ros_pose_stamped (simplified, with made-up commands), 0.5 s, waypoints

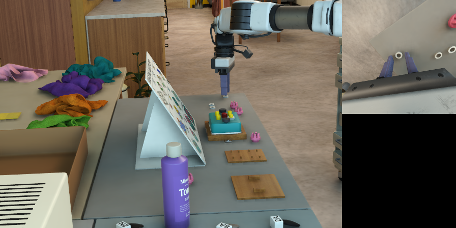R 391 -644 25, 0 0 -100, 51 86 0, 31. Base. Camera 1008 1079 497, -23 -93 -29, -97 25 -4
pose: {position: {x: 0.3913, y: -0.6442, z: 0.0250}, orientation: {x: -0.265, y: -0.964, z: 0.000, w: 0.001}}
gripper: {position: 0.0313}
base: {forward: 0.0000, left: 0.0000, turn_left: 0.000}

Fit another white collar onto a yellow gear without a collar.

pose: {position: {x: 0.3909, y: -0.6451, z: 0.0126}, orientation: {x: -0.265, y: -0.964, z: 0.000, w: 0.001}}
base: {forward: 0.0000, left: 0.0001, turn_left: 0.000}
